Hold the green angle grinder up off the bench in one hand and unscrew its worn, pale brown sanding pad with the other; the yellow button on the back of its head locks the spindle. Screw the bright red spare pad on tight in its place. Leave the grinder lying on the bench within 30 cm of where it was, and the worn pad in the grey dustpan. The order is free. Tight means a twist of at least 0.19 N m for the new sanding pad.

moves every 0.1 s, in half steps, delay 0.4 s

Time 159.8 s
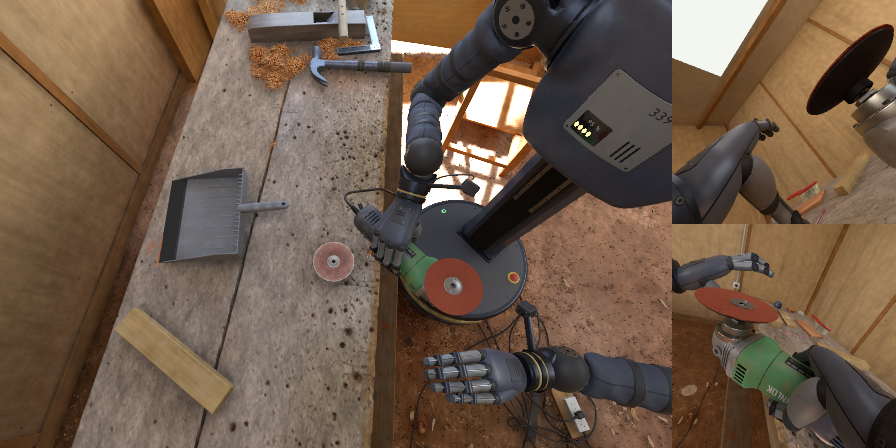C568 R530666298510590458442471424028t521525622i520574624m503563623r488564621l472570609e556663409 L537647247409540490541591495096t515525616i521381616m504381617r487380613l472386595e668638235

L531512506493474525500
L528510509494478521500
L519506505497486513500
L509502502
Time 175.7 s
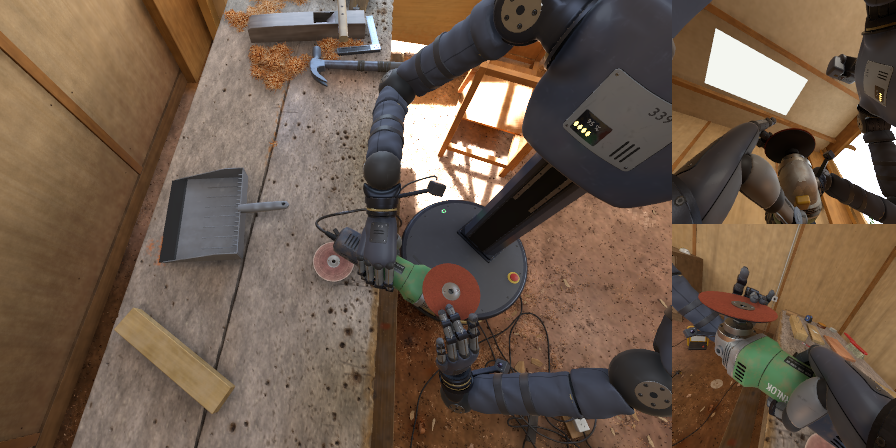C568 R524666292521591464470470409027t522526622i519574624m504561622r488563620l471570609e534653407 L548655274460477589498597524096t511518619i524365607m503399625r488398621l463377586e622640241

R509492514500516500500 L516498525498412499500i500502500m500503501r500503502l502500500e586536533
R512492514500514500500 L512498524498412499500i500503500l502502502e566546553
R515490514500514500500 L508498526496412499500i500502498l501503504
R512492514500516500500 L505498526496412499500l501504505
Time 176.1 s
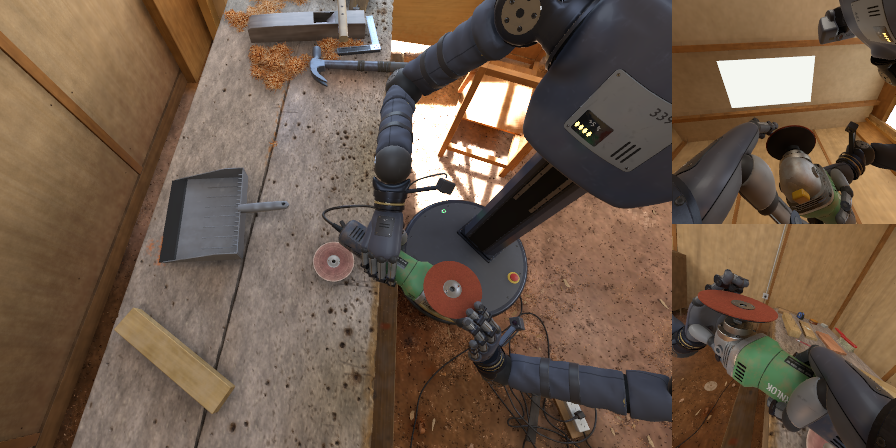C568 R526666294518590461461470413027t522526622i519574624m504561622r489565621l471570609e540656409 L551655275416479550486597518096t514525615i521378616m504378616r488375610l468375584e647644238

R510492513498516499500 L502498527497414500500i500500499l502505505
R510492513500514497500 L498500526496418502500l502505506e485558605
R511490511501510498500 L496500522496430499500e474544591
R508490509500508500500 L495498516496446499500
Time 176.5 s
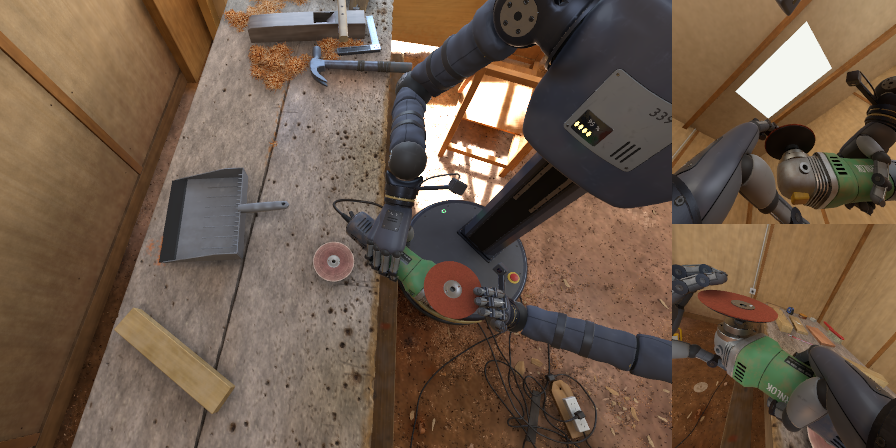C568 R528666296513590459451470418027t522526622i519574624m504561622r489565621l471570609e547659410 L552655278403481488480598505096t515525616i521381615m504380617r488379613l470378587e658656252

R506490505500506500500 L498500509497468500500
hold
L503498500500498500500
hold
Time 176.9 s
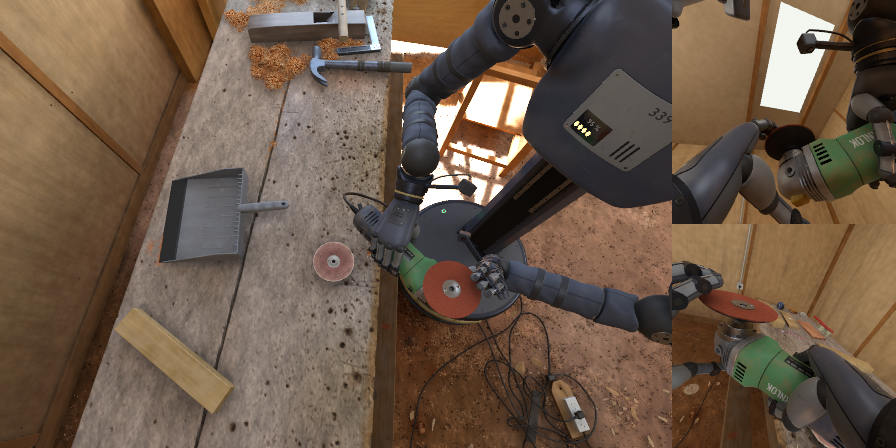C568 R530666298510591459443471423027t522526622i519574624m504561622r489565621l471570609e553661410 L551655281421480442481598492096t515525616i521381616m504380617r488379613l472383592e654666272

Lt501502500i501504503m500504504r499503503l496499500
Lt505500502i503492496m500511505r499514506l492496496
Lt505490506i503491495m499515504r499517506
Lt500483507i502489494m500517503r500517505l495496496
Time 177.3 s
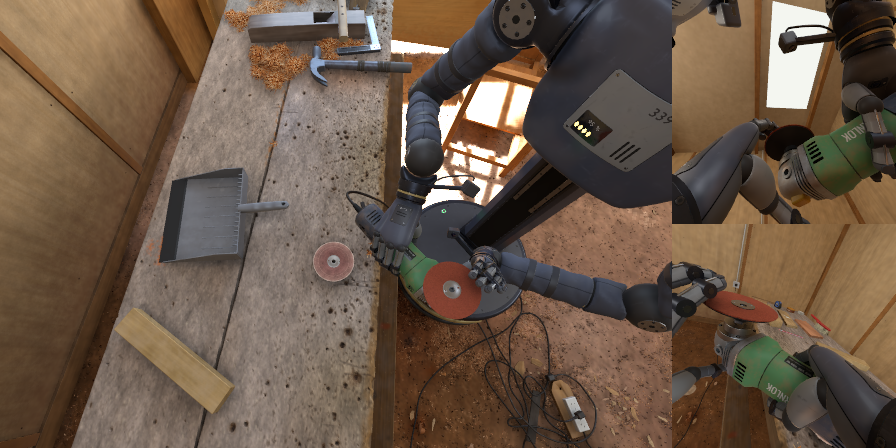C568 R530666298509591459442471424027t522526622i519574624m504561622r489565621l471570609e554662410 L551655281425480437482598491096t515525616i521381616m504380617r488379613l472383593e653666275

Lt496477507i501494496m500515503r500517503l497496496
Lt496482504i501495497m500513503r501517502
Lt497490502m500513502r501517501
L502500501t495497500m500514501r501517501
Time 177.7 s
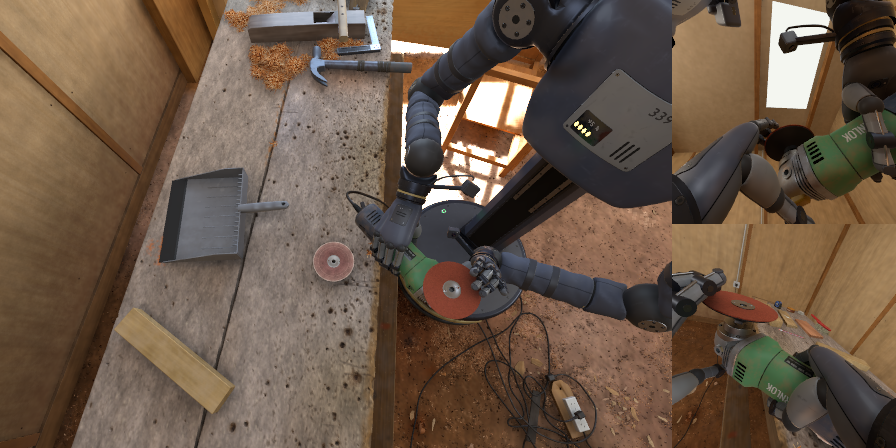C568 R530666298509591459443471423027t522526622i519574624m504561622r489565621l471570609e554662410 L551655281425480438482598491096t519518621i524373612m504395622r487396620l465381590e653666275

Lt495498500m500515500r501517500
Lm501516499r502517500
Lt495494501m501517498r502517499
Lt494492502m501517498r503517499
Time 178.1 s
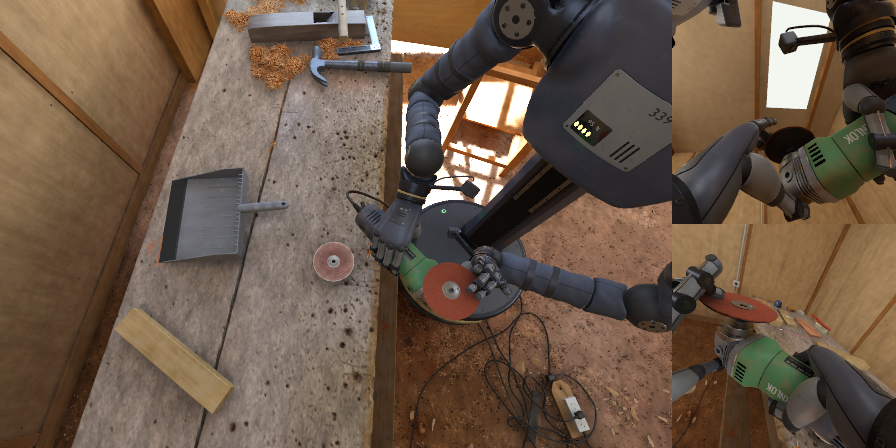C568 R530667299509591460442471423027t522526622i519574624m504561622r489565621l471570609e554662410 L551654281425480438482598490096t517511622i525368609m504405625r486405621l463379588e653666275

R503482502 Lt493491502m501516498r503517499
Lt492490502m501516498r503517498
L502506501501506498500t491489502r503517498
R501480498494494495500 L504506495500524500500t491489502m501515498
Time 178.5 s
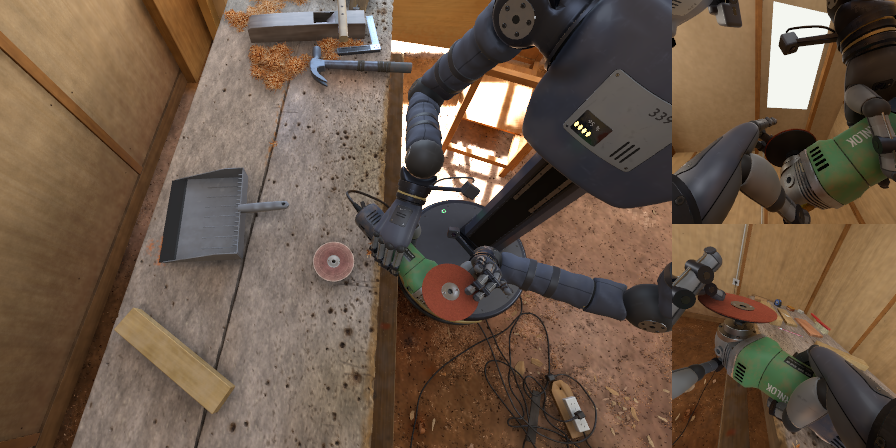C568 R530667299508591460442472423027t522526622i518574624m504561622r489565621l471570609e554662410 L552654281425479438481598491096t515516620i525368609m504412625r487412622l463379588e653666275

R496480495492488497500 L506506489500546500500t491489502
R494480491492484497500 L506506482500568500500r501516498
R494482491494482495500 L505506476500582500500r499516499e513442387
R494482491494480495500 L502506474501588498500m500514498r498515499e494434390
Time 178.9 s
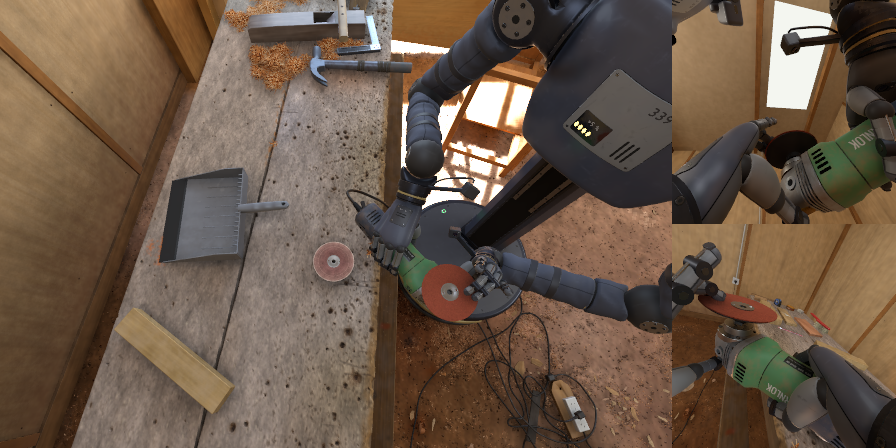C568 R530668299508592461443472423027t522526622i518574624m503561623r489565621l472570609e553662409 L552654281420479443480598492096t512518620i525368609m504414625r489414621l463379588e654665272

R493480490495480496500 L497506475501590498500t496489502m500515498r497515499e476436406
R494476491494480495500 L493506477500590500500t498489502e453444426
R494478491494480495500 L487506477500590500500t499490502e434452445
R496480489492480497500e459476501 L483506482501590498500t500491503r501515499e414462464
